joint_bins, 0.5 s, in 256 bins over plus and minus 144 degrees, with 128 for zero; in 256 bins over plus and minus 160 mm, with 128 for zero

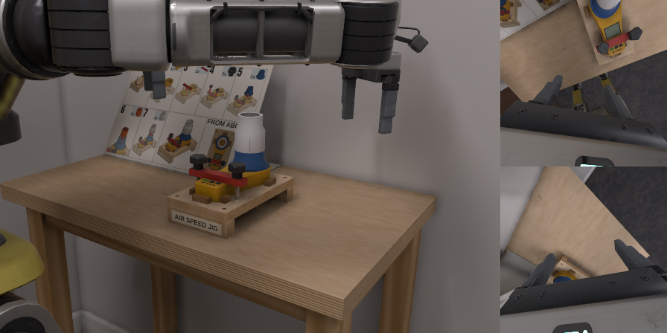R joints 90 51 -81 72 -93 99 57, 526 -360 183, 0 0 -100, -59 -81 0, 110. L joints 103 8 -84 105 -77 94 -118, 323 -44 233, 3 -1 -100, -59 -81 -1, 77. Torso joints 412. Base. Camera -337 -677 369, 80 52 -30, 55 -84 1

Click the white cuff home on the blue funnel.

128 128 128 128 128 128 128 255 127 129 128 131 128 128 130 255 128 128 128 128
